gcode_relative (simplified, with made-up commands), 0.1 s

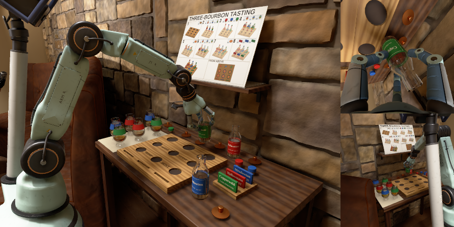R 561 -113 148, 52 -3 -86, 86 -4 52, 50, tips 0 -30 145, 31 17 146, -30 16 146. Base. Camera -148 -773 486, 60 75 -29, 78 -63 -1

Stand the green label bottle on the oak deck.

G91 G1 X-11.1 Y-16.3 Z-6.1 A0.2 B0.3 C0.8 S34.9
M100 (index) 0.0 0.2 -0.9
M100 (middle) 0.1 1.0 -0.7
